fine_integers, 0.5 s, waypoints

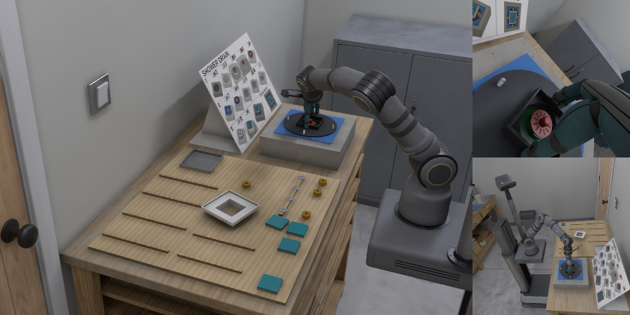R 455 -281 92, -1 0 -100, -2 -100 0, 68, tips 14 -1 105, 18 79 106, 3 80 105. Base. Camera 92 1423 947, 30 -81 -50, -94 -35 2
45526,-28073,9183,31384,-243,-202,6837,1354,-133,10550,1753,7950,10616,341,7978,10549,0,0,0

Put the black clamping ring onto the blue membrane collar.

45536,-28060,9092,31378,-270,-186,7992,1321,-699,10488,1751,8576,10567,336,8763,10553,-1,-7,0
